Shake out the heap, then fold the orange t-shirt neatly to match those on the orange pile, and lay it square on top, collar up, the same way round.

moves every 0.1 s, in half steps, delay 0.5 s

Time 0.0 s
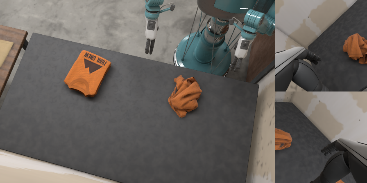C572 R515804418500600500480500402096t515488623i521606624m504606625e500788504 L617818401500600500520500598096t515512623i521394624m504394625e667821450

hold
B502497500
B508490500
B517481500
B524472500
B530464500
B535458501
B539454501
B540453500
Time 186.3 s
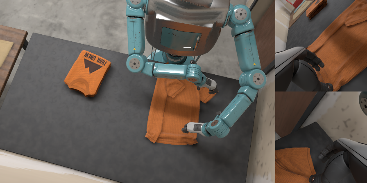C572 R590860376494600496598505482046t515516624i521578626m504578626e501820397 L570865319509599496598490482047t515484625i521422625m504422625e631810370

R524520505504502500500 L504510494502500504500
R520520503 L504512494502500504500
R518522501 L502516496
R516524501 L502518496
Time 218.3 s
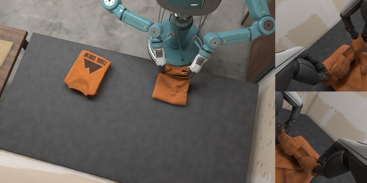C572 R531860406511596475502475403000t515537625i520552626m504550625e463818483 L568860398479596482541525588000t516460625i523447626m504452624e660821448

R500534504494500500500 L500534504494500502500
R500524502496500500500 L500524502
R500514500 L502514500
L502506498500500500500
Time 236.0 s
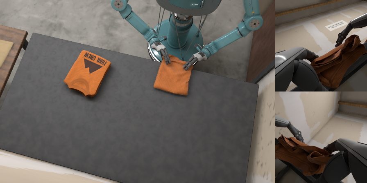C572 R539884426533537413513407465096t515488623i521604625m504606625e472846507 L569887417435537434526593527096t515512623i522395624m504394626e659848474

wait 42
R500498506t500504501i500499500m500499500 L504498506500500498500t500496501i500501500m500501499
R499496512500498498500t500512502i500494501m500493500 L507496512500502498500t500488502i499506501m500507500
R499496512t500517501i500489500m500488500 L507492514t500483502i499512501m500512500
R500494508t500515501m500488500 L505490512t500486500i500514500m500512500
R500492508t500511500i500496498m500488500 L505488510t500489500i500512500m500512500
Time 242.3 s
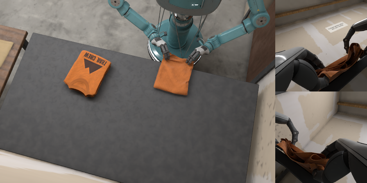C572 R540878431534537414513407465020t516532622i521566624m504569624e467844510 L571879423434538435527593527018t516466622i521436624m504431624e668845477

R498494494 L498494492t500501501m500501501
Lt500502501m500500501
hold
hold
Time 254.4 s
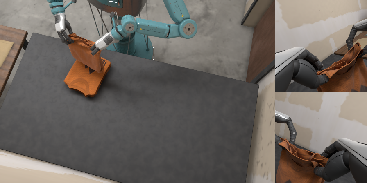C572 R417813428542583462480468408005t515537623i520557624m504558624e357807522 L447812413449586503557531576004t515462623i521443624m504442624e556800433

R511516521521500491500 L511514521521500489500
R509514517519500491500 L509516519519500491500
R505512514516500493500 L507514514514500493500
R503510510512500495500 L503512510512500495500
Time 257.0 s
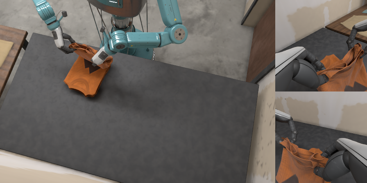C572 R415828423561579499480514403005t515537623i520557624m504557624e359805511 L445826408470586542558482579004t515462623i521444624m504442624e544799425

R486532467508500496500 L484534467506500496500
R486536469508500496500 L486536467508500496500
R486536471508500496500 L486538469508500496500
R488536473508502496500 L486540471506500496500
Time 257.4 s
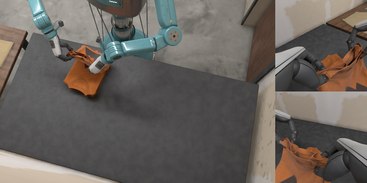C572 R411834415563578503480520404005t515537623i520557624m504557624e360803505 L441833400471584547557476578004t515462623i521444624m504442624e537800423

R488538473508502496500 L488540473506500496500
R488540473508500496500 L490542473508498494500
R489542475508500496500 L489544475510498495500
R489542479510500497500 L489544477510500495500
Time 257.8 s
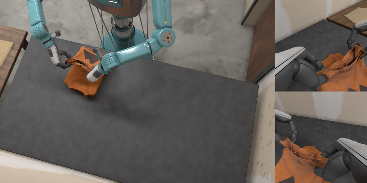C572 R408841408565575509481527406005t515537623i520557624m504557624e364803499 L438840393474581552557470576004t515462623i521444624m504442624e529800422

R491538483510500497500 L491540483508500494500
R493534488508500496500 L493536486506500496500
R495528490506502498500 L497532490506500496500
R496524492506502498500 L496526492506500496500
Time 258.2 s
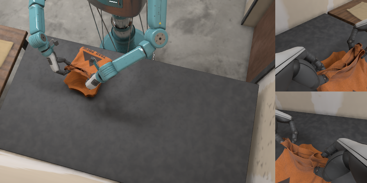C572 R406850403567573513482534408005t515537623i520557624m504557624e369803492 L435849387476579557556463574004t515462623i521444624m504442624e520800421

R496518494506500498500 L498520496504500496500
R498514496 L498514496502500498500
R500508500502500500500
hold
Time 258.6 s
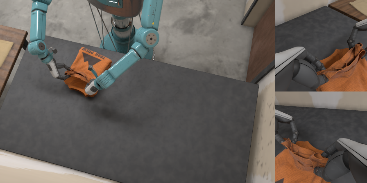C572 R404857400570569518483541410005t515537623i520557624m504557624e376801485 L433857384479575562555457572004t515462623i521444624m504442624e510799421

hold
hold
hold
hold
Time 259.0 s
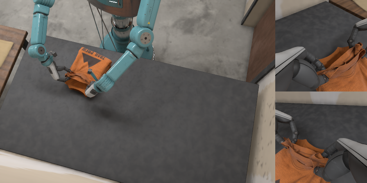C572 R404861399570568521484544412005t515537623i520557624m504557624e380799480 L433861383480574564554453570004t515462623i521444624m504442624e503797421

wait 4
R496502496502500498500 L498502496504498498500
R494504494506500496500 L498504494506498496500
R496504492508500496500 L496504492506500496500
R496504496506500498500 L498504494506500496500
R498502498
hold
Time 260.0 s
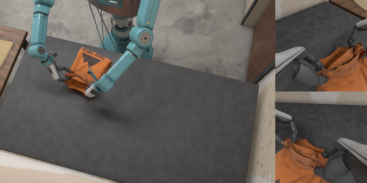C572 R404861399570568521483544412005t515537623i520557624m504557624e380799480 L433861383480574564554454570004t515462623i521444624m504442624e503797421

L500502500
hold
hold
hold
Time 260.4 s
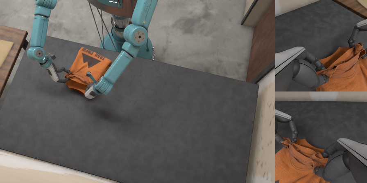C572 R403862398572565524484548414005t515537623i520557624m504557624e385793473 L433862382481571568552449568004t515462623i521444624m504442624e495792420

hold
hold
Rt502510496i500495498m500498499 Lt502489496i500506498m500501500
Rt501500499i500504500m500505500 Lt501500499i500497500m500495501
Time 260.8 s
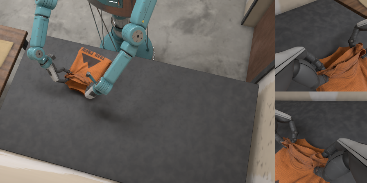C572 R403862398572565524484548414005t515537623i520557624m504557624e385793473 L433862382481571568552448568004t515462623i521444624m504442624e494791420

Rt500489501i501511501m500511501 Lt500511501i500489501m500489501
Rt500487501i501512501m500511501 Lt500514501i500487501m500489501
Rt499486502i501511501m500509501 Lt500515501i500488501m500492501
Rt500493501i500505501m500507501 Lt500508500i500495500
Rt500498501i500501501m499505501 Lt500502500i500499500m500497500
Rt500501500m499504501
Ri500499500 Lm499498500
hold
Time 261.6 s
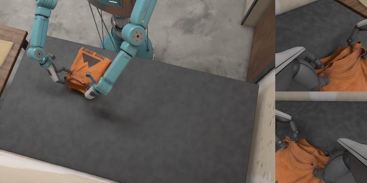C572 R403862398572565524484548414025t515527624i521567625m504566625e385793473 L433862382482571568552449568025t515472624i521433625m504433625e494791420

hold
R496500494494500502500 L499498490494500504500
R493500490488500505500 L499496484488500507500m500500501
R489498487486500507500 L499496480483500509500m501501500
R487496487484502507500m500501500 L497496480483500509500
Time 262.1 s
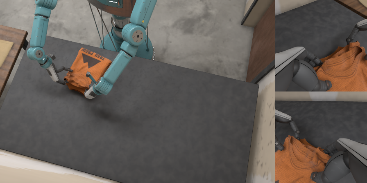C572 R403862397572565524484548414032t515524625i521570626m504571625e385793473 L433862382481571568552449568032t515477624i521430625m504429625e494791420

R485496487484502507500m501500500 L499496480484500507500
R485496489484500507500m501498500 L499494480484500507500
R485494487486500507500 L501496480484500507500
R483496489486500507500 L501496476486500507500
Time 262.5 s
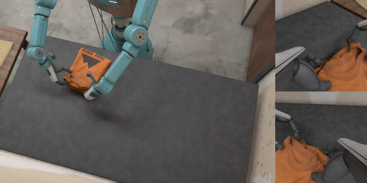C572 R402862396570568520483543411032t515524624i521570626m504571625e384794474 L432861379479574563554454571032t515477624i521430625m504429626e497793420

R481496489486500507500 L504496474486500507500
R479496491486500507500 L505494476486500507500
R478494495486500505500 L509494481486500507500
R480490501486500505500 L513492483486500507500
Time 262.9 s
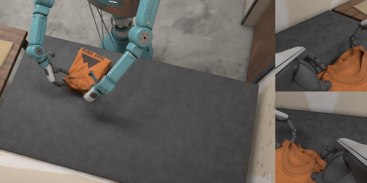C572 R398861393566574511481531407032t515524624i521570626m504571626e381797478 L432861375475580554556467576032t515477624i521430625m504430625e502796420

R475480509486500507500 L519480485486500507500e550508499
R473468514486500507500 L525468487486500507500
R477462519488500505500e455508547 L529462492488500507500
R483458521490500503500e457502544 L528460496492500506500
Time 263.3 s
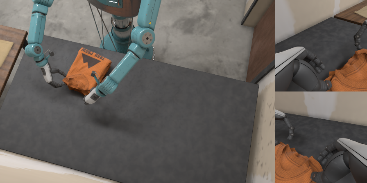C572 R394860390562578503479520404032t515524624i521570626m505571626e379799481 L433860369471584545557478579032t515477624i521430625m504430625e505797420

R488458525492500502500 L528460504494500504500
R494458528494500502500 L527456510494500502500
R498458534496500502500 L527456518496500502500
R500456536 L527456522498500504500
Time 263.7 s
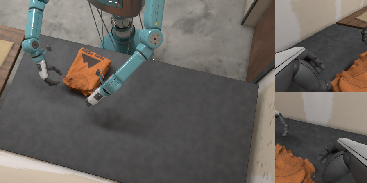C572 R389855392558581494478509403032t515524624i521570626m505571626e373802488 L437855366466587536558490581032t515477624i521430625m504430625e514799420

R502462532498500500500 L521464521498500502500
R503472524 L515474517
R501486512498498500500 L507486510
hold
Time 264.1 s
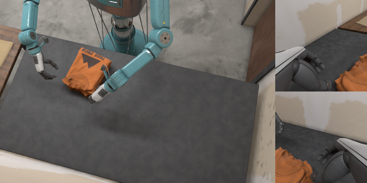C572 R386846398556582490478503402032t515524624i521570626m505571626e364802497 L443846367464588531558495581032t515477624i521430625m504430625e526799420

R500500500500500500500 L500500500
hold
hold
R503496510t500498500i500502500m500502500 L507496510500500502500t500503500i500497500m500497500
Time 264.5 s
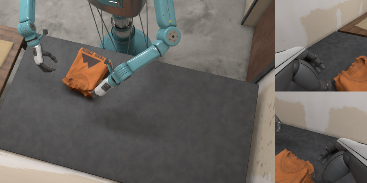C572 R387839404556582488478501402032t515524624i521570626m505571626e359802505 L447839371463588529558497581032t515477624i521430625m504430625e536798422

R509488523502500500500t500492500i500508500m500507500 L515490523t500509500i500492500m500491500
R512482537t500487500i500513500m500513500 L524482537502500500500t500514500i500486500m500486500
R515476547504500502500t500483500i500517500m500516500 L529476546504502500500t500517500i500483500m500483500
R517476553t500482500i500518500m500518500 L531476550t500518500i500482500m500483500
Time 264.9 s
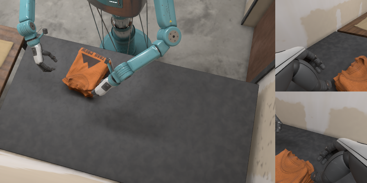C572 R387839404556582488478501402032t515524624i521570626m505571626e359802506 L447838371463588530558497581032t515477624i521430625m504430625e536798422

R517474551504500500500t500481500i500517500m500518500 L533476552504502502500t500518500i500482500m500482500
R517476551504500500500t500482498i500514499m500518499 L533476552t500518499i500487500m500483500
R517474551504500500500t500487498i500509499 L533476550504500500500i500491499
R519474551504500500500i500507498 L531476550506502500500i500495499
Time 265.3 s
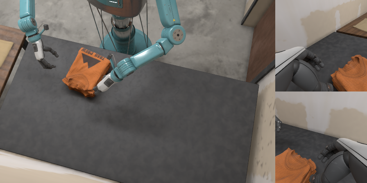C572 R389836410555583489478502402050t515515625i521580626m504580626e357802509 L451836377463588530558497581052t515486624i521419626m504419625e541798423

R517474551504500500500 L531476552
R517476551504500500500 L531476552504502502500e549470517
R517476551504500500500 L531476550504500502500
R515480545504500500500 L527480544504500500500
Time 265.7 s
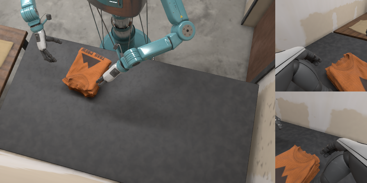C572 R393830422554583491478504403096t515491624i522602625m504604625e352800520 L459830389462587532559496581096t515511624i521397625m504396626e555796428

R512482537 L524484536504502500500
R508486527502500500500e489484515 L516488527
R507490518 L511490519
R503494510 L505494510
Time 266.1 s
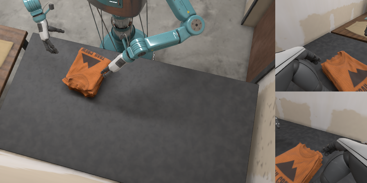C572 R396825432554584492477506403096t515487623i522606624m504606625e350798525 L464825399461586535560494580096t515512623i521396625m504394625e563792431

hold
hold
hold
hold
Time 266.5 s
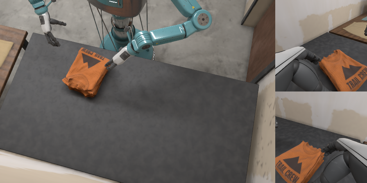C572 R398821439553584494477507403096t515487623i522606624m504606625e347795531 L469822406461585536560493580096t515512623i521396625m504394625e570786434

hold
hold
hold
hold
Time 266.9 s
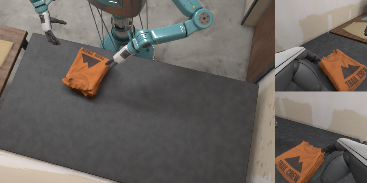C572 R399821440554584494477508403096t515487623i522606624m504606625e347794531 L469821407461585537560493580096t515512623i521396625m504394625e571785435

hold
hold
hold
hold
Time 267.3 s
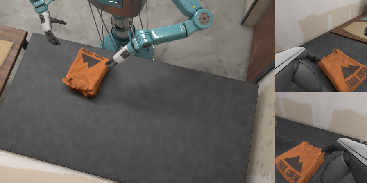C572 R399821440554584494477508403096t515487623i522606624m504606625e347794531 L469821407461585537560493580096t515512623i521396625m504394625e571785435

hold
hold
hold
hold
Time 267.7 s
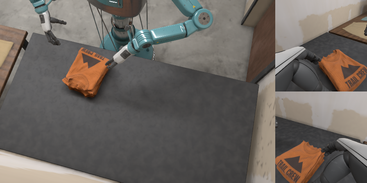C572 R399821440554584494477508403096t515487623i522606624m504606625e347794531 L469821407461585537560493580096t515512623i521396625m504394625e571785435

done
